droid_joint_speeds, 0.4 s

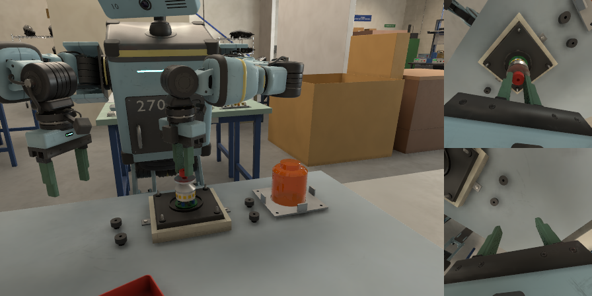R joints 126 47 -109 104 99 -81 0, 487 -248 145, 0 0 -100, 81 -59 0, 70. L joints 108 13 -87 93 -92 93 -157, 458 -2 132, 0 0 -100, 84 54 0, 23. Torso joints 459. Base. Camera 1122 -93 404, -91 26 -31, 27 96 -1

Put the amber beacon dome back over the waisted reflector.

[0.00, 0.00, 0.00, 0.00, 0.00, 0.00, 0.00, 0.36, 0.00, 0.00, 0.00, 0.00, 0.00, 0.00, -0.01, 0.65, 0.000, 0.000, 0.000, 0.000]
